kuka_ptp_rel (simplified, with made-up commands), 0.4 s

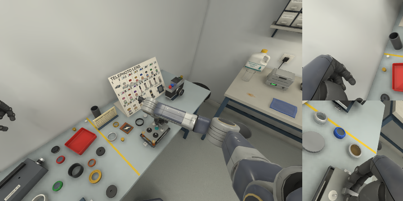R joints 16 58 -81 72 30 -98 107, 537 -105 69, -11 11 -99, 57 -81 -15, 7, tips 15 34 124, 24 55 125, 5 57 124, -10 43 56, -22 42 51. L joints 86 69 -49 97 70 -94 -1, 424 479 331, 0 0 -100, -100 -6 0, 15, tips 15 -25 124, 15 -68 125, 6 -43 74, -10 -40 66, -21 -39 60. Torso joints 687. Base. Camera 114 -7 701, 70 -8 -71, -11 -99 0

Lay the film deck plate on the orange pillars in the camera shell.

R: PTP_REL {A1 -0.15, A2 -0.43, A3 -0.16, A4 -0.66, A5 -0.31, A6 0.69, A7 0.00}
R: GRIP(8.9)
R: SET_thumb({thumb_x -2.2, thumb_y -18.0, thumb_z 5.0})
R: SET_index({index_x 1.5, index_y 11.9, index_z 3.6})
R: SET_middle({middle_x 0.0, middle_y 5.8, middle_z 1.5})
L: PTP_REL {A1 -0.11, A2 0.03, A3 -0.05, A4 -0.09, A5 -0.06, A6 0.04, A7 0.03}
